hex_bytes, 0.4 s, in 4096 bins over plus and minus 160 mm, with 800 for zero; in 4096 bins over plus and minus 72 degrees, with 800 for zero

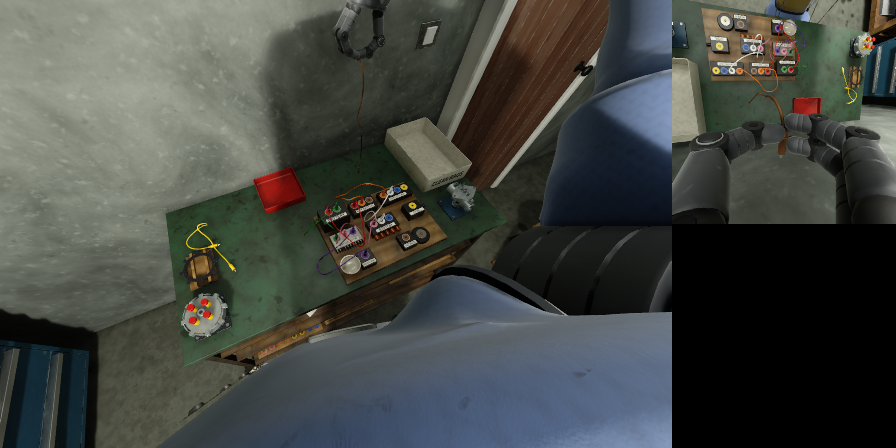R 56 375 785, -19 95 -24, -91 -27 -33, 0, tips 0 -10 159, 15 10 159, -15 13 160. Base. Head -24 58. Camera 1743, 0 85 52, 100 0 0

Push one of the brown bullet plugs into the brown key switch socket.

7313B76D87DC816963FFF800800800800800800800800800800800800800800
